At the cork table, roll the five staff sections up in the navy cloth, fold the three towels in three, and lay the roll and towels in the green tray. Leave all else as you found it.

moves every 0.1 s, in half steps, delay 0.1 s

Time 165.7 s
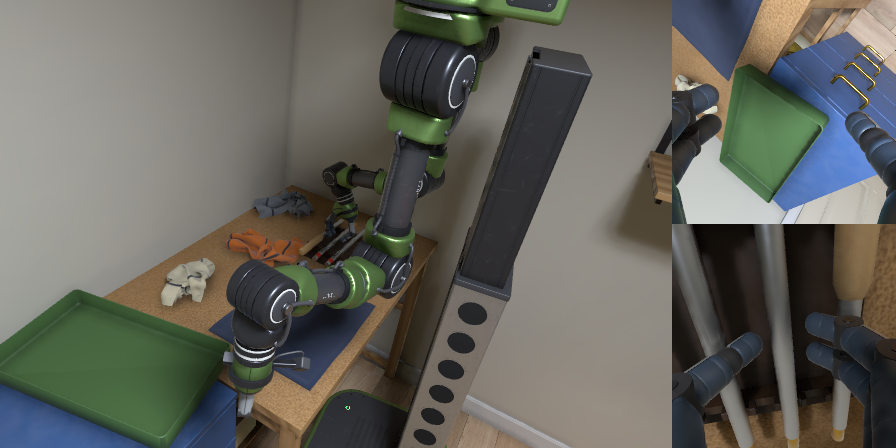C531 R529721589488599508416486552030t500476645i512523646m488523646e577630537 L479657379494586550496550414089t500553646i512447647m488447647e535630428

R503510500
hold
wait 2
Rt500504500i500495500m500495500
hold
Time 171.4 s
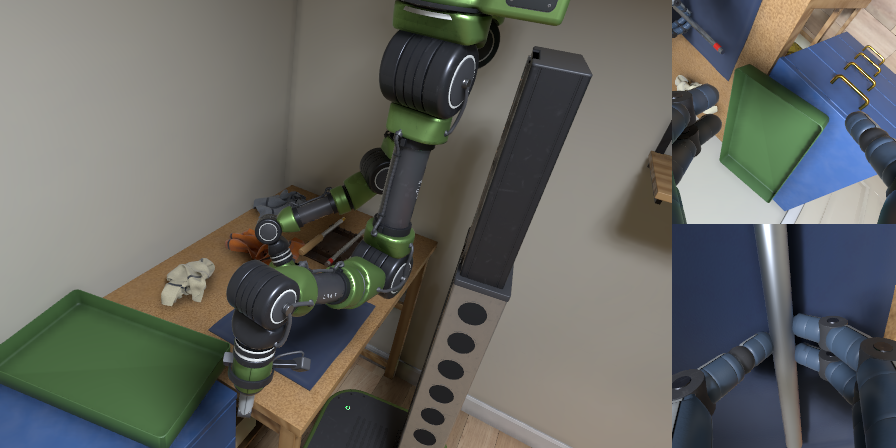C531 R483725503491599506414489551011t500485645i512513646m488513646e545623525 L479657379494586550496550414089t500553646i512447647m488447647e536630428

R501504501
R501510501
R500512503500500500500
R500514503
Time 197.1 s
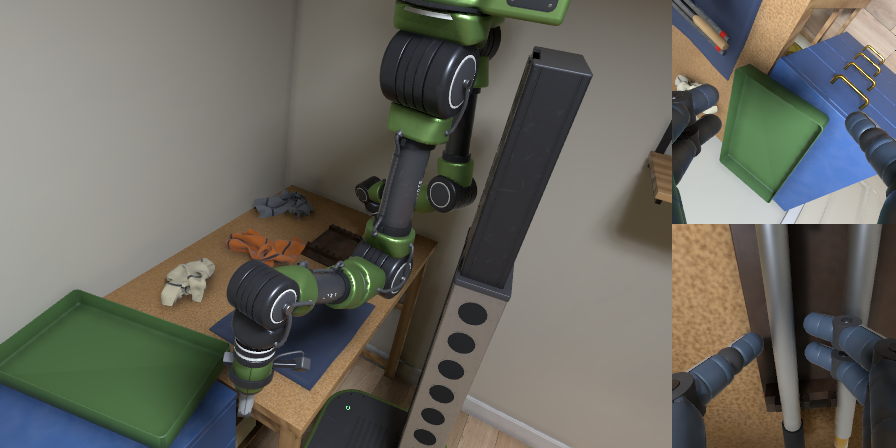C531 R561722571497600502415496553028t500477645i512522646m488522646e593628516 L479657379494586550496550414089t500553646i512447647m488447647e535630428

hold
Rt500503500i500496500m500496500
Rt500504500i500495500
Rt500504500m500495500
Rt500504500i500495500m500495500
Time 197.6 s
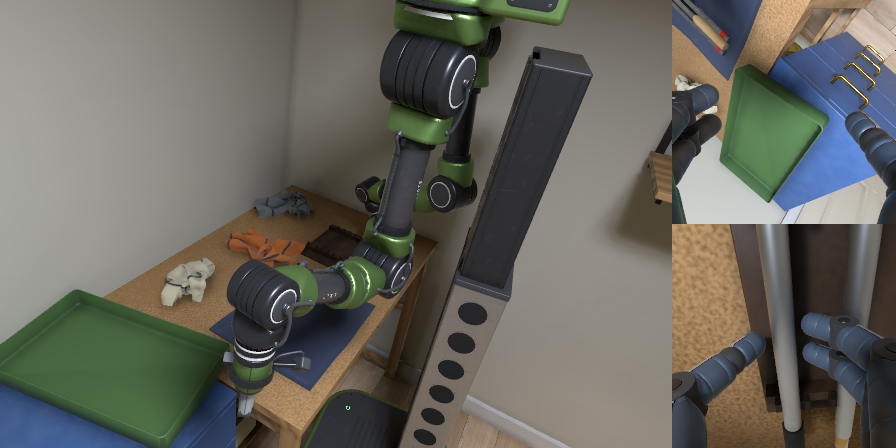C531 R561722571497600502415496553024t500479645i512520646m488520646e593628516 L479657379494586550496550414089t500553646i512447647m488447647e535630428

Rt500504500i500495500m500495500
Rt500504500i500495500m500495500
Rt500504500i500498500m500495500
Rt500500501m500499500
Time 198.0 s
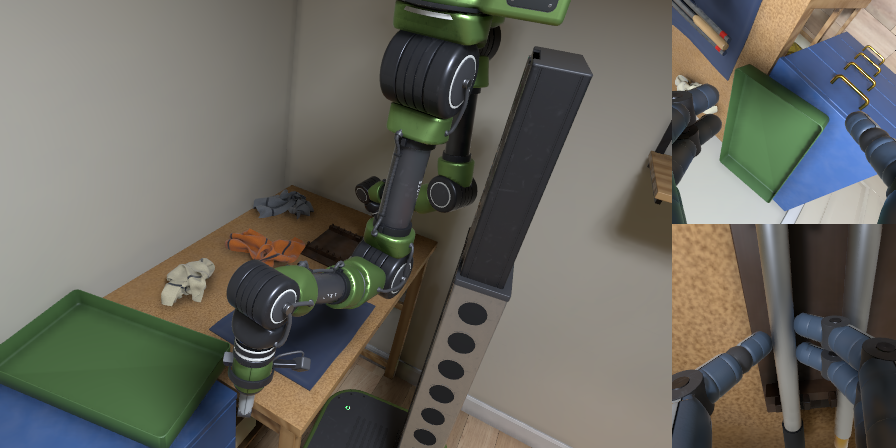C531 R561722571497600502415496553014t500483645i512515647m488515647e593628516 L479657379494586550496550414089t500553646i512447647m488447647e535630428

Rt500504498i500496498m500496498
Rt500509496i500492497m500493497
Rt500512494i500490496m500490496
Rt500511495
Ri500489496m500490496
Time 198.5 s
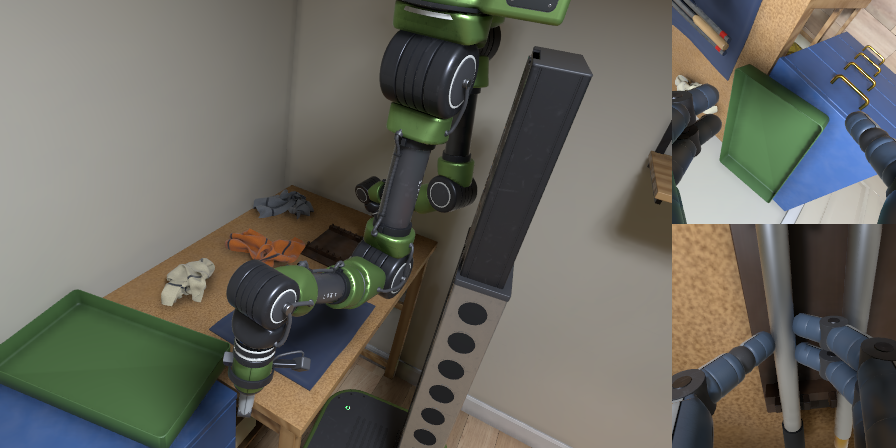C531 R561722571497600502415496553011t500486644i512514646m488514647e593628516 L479657379494586550496550414089t500553646i512447647m488447647e535630428

Rt500510496
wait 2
R501488501
R500476500
R499464499501500501500
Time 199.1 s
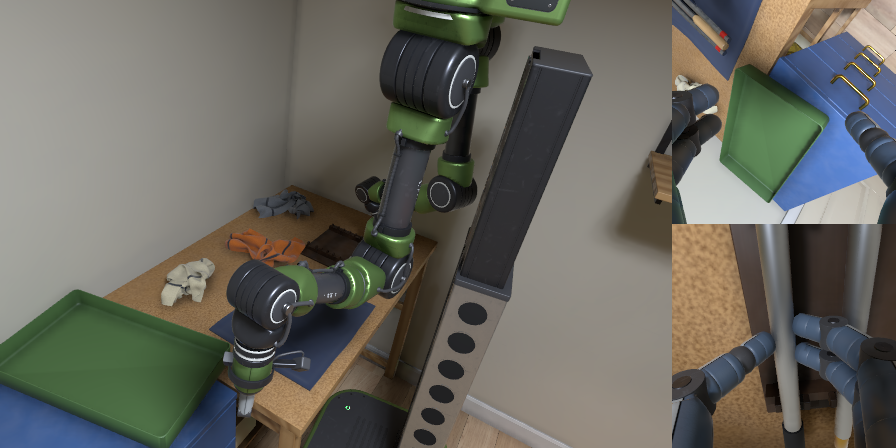C531 R561722571497600502415496553011t500486644i512514646m488514646e593628516 L479657379494586550496550414089t500553646i512447647m488447647e535630428

R490458493503500503500
R462462476503500506500
R430472456506500508500
R415484441506498511500
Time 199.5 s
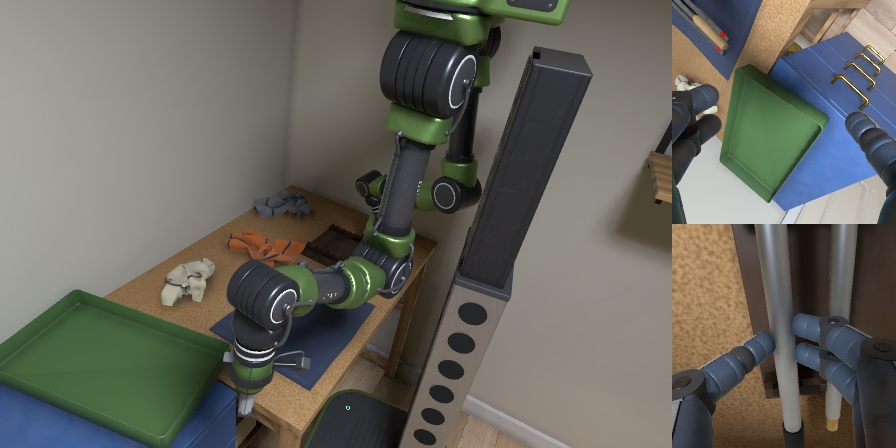C531 R559715569496600503415495553011t500485644i512514646m488514646e596627513 L479657379494586550496550414089t500553646i512447647m488447647e535630428

R415492433506498511500
R419498428504498513500
R423500424504500513500
R427502420503500511500
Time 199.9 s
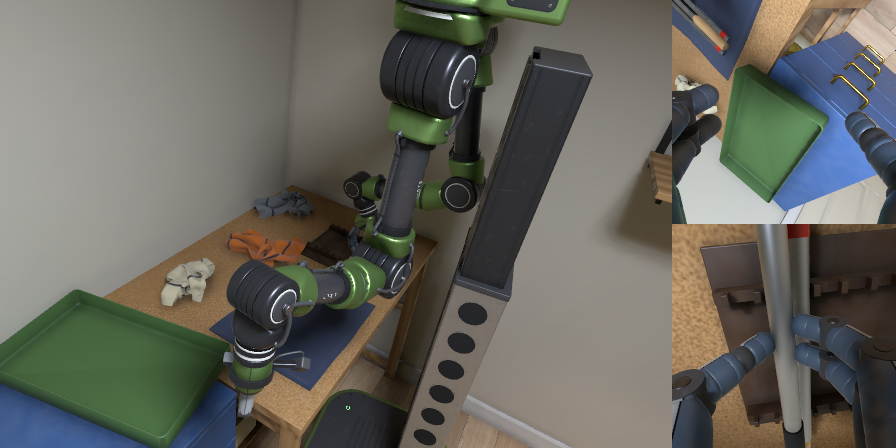C531 R544713559490599507415488551011t500485644i512514646m488514646e602627518 L479657379494586550496550414089t500553646i512447647m488447647e535630428

R430502417504500510500
R432502415504500510500
R432504413503498511500
R432504413503498511500
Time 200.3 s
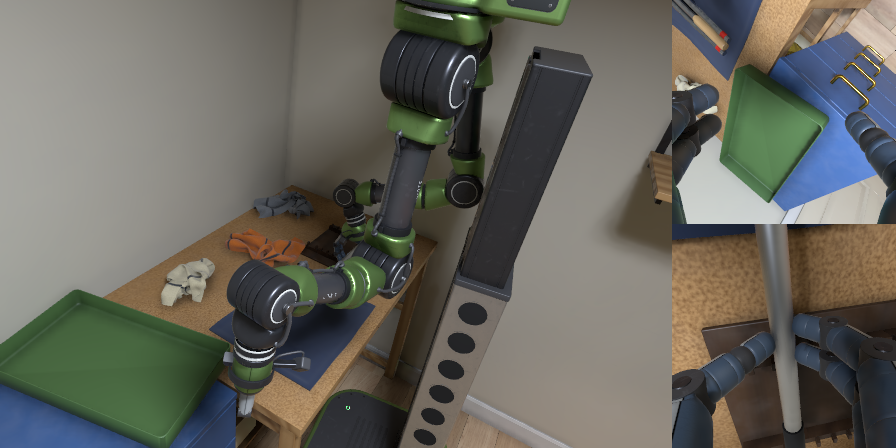C531 R530714543484598512416480551011t500485644i512514646m488514646e603627528 L479657379494586550496550414089t500553646i512447647m488447647e535630428

R433504411503498511500
R435506410503500511500
R437506410503500511500
R439508408503500508500
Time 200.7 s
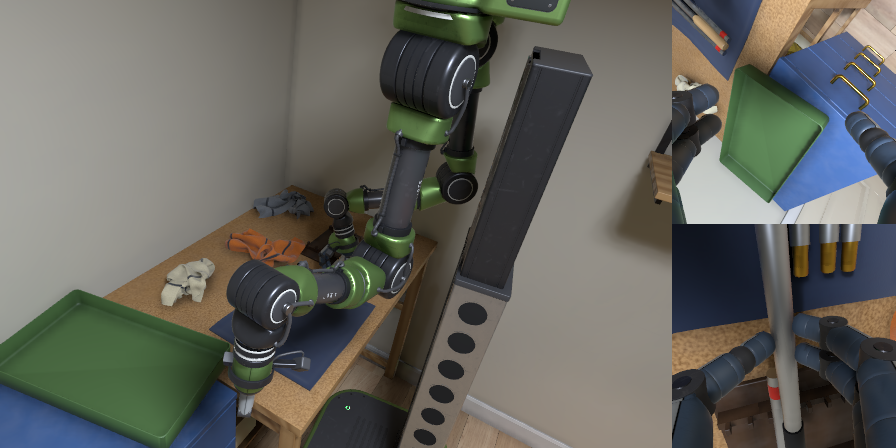C531 R520714530479597514417475549011t500485644i512514646m488514646e599629533 L479657379494586550496550414089t500553646i512447647m488447647e535630428

R440508410503500508500
R443508410503498508500
R446510410503498511500
R447518408504498513500
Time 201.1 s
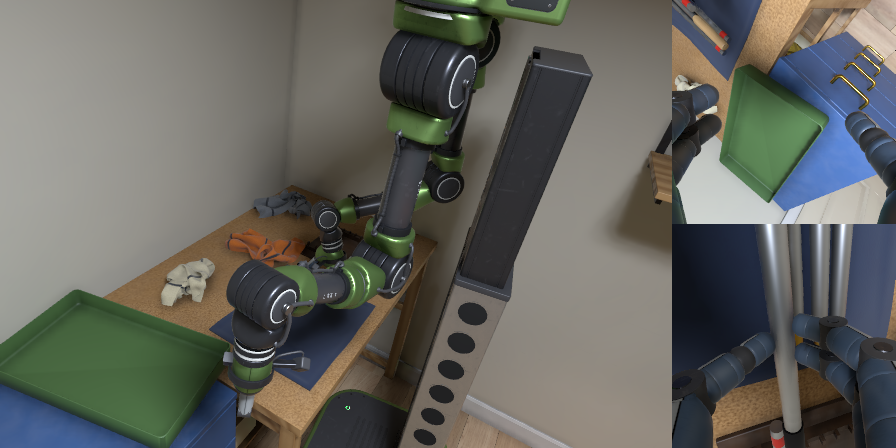C531 R509716515474595517418469549011t500485644i512514646m488514646e589630534 L479657379494586550496550414089t500553646i512447647m488447647e535630428

R450526405506500514500
R459536422506500514500
R470542445504500513500
R484542473503500508500
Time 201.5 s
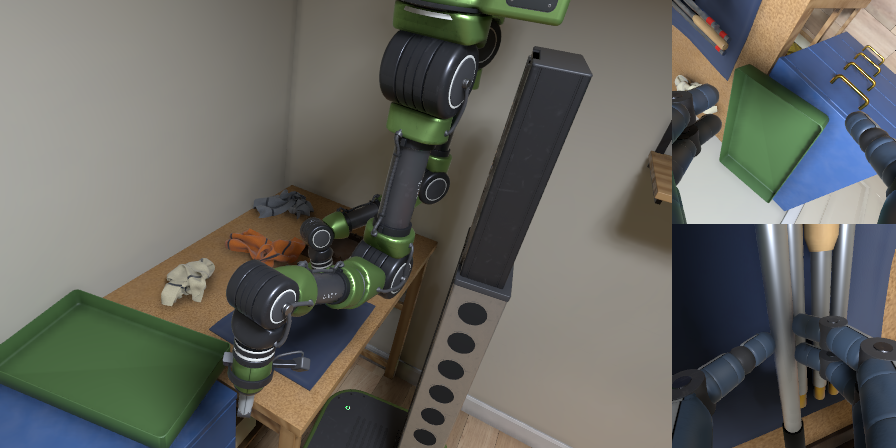C531 R500720499467592521421461547011t500485644i512514646m488514646e577630531 L479657379494586550496550414089t500553646i512447647m488447647e535630428

R493534490
R500520500
hold
hold
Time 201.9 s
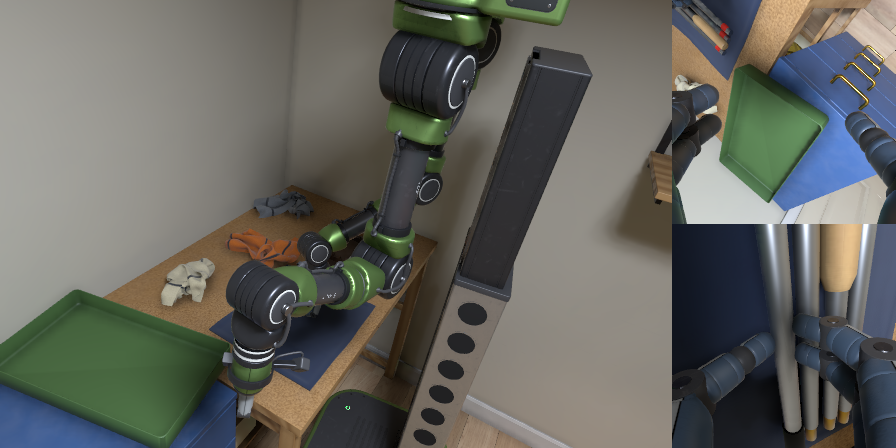C531 R498727496464590522422457546011t500485644i512514646m488514646e573630528 L479657379494586550496550414089t500553646i512447647m488447647e535630428

hold
hold
Ri500490496
Rt500507498i500494498m500494498
R501498501t500500499i500500499m500500499
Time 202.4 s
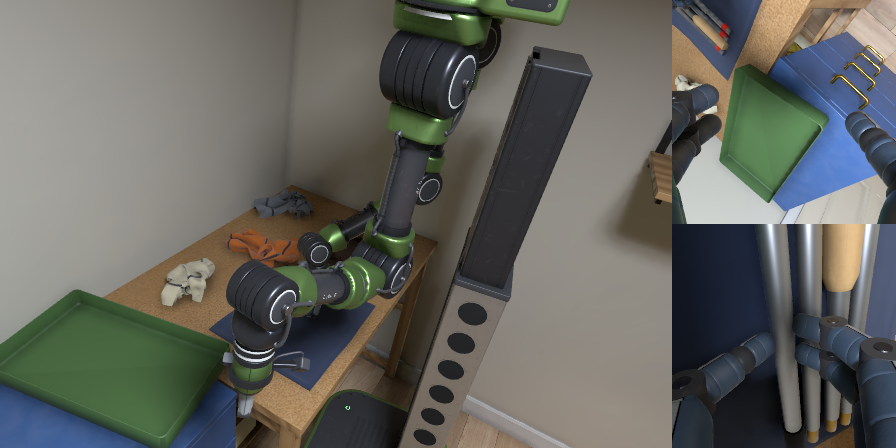C531 R498727496464591522422458546011t500485644i512514646m488514646e572630528 L479657379494586551496550414089t500553646i512447647m488447647e535630428

Rt500495501i500505500m500505500
Rt500495501i500505500m500505500
Rt500495501m500505500
Rt500496501m500502500
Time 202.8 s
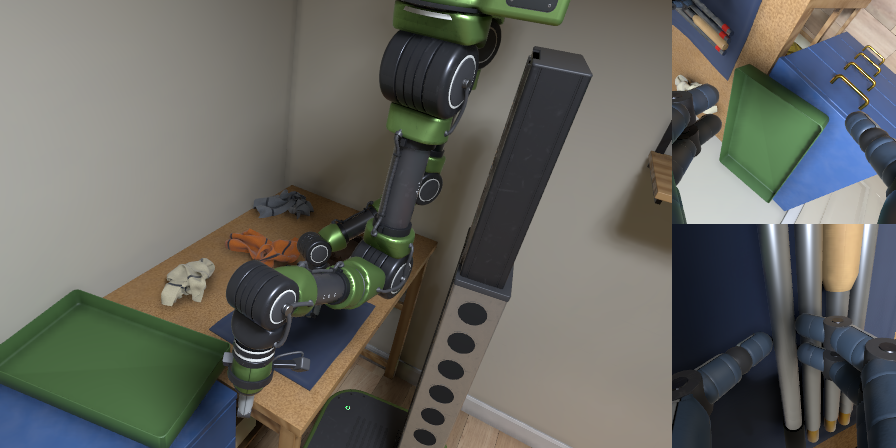C531 R497727496464591522422458546019t500482645i512518646m488518646e572630528 L479657379494586550496550414089t500553646i512447647m488447647e535630428

R503498500t500496501
R503496500
hold
R503496500t500497501
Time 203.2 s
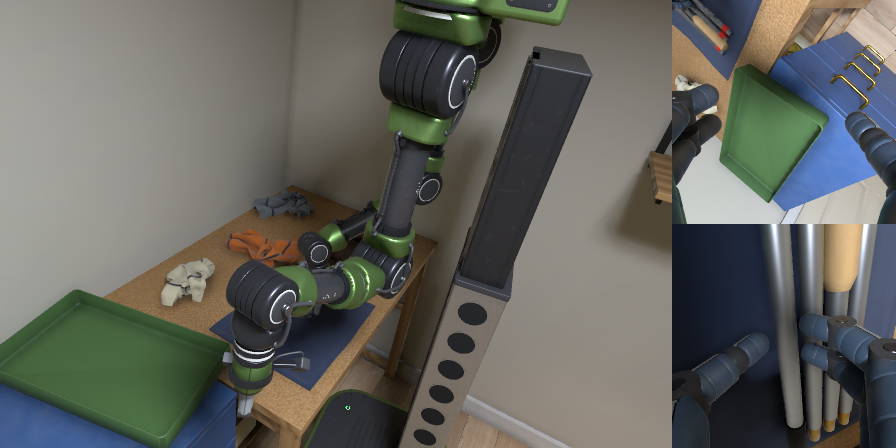C531 R497726496464591522422458546022t500480645i512519646m488519646e573630528 L479657379494586550496550414089t500553646i512447647m488447647e535630428

hold
hold
hold
R504490504t500495500i500503500m500503500
R507478507
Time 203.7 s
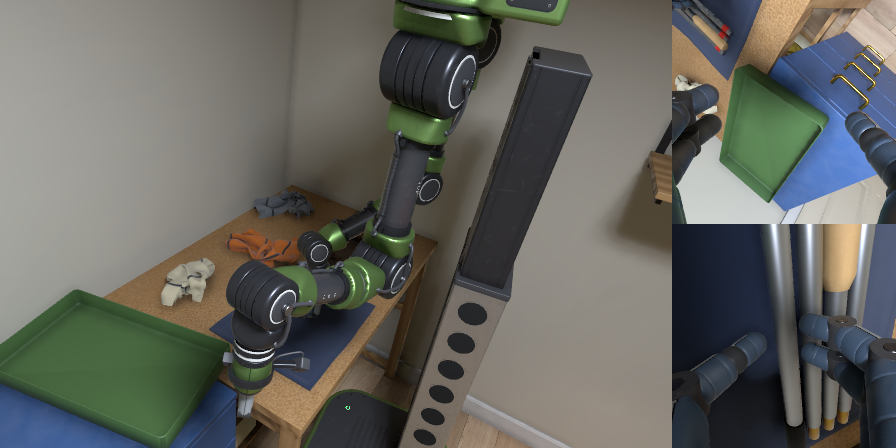C531 R498726496464591522422458546023t500479646i512519646m488519646e573630528 L479657379494586550496550414089t500553646i512447647m488447647e535630428

R514466514499500499500t500495500i500503500
R518460521497500497500t500500499
R526462537497500494500t500502499
R531468554496500490500
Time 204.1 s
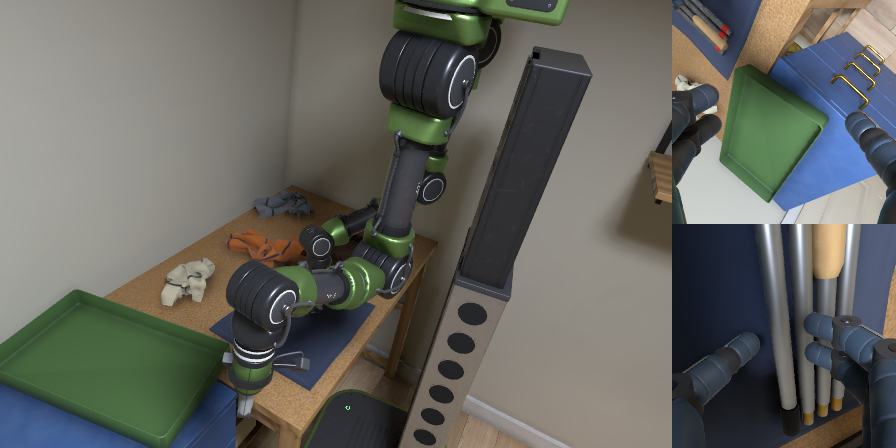C531 R499721498464591521422459547031t500474646i512522647m488522646e577630530 L479657379494586551496550414089t500553646i512447647m488447647e535630428

R539474569494500489500t500502500
R544478580494502489500
R547482589494502489500
R550484597494502489500
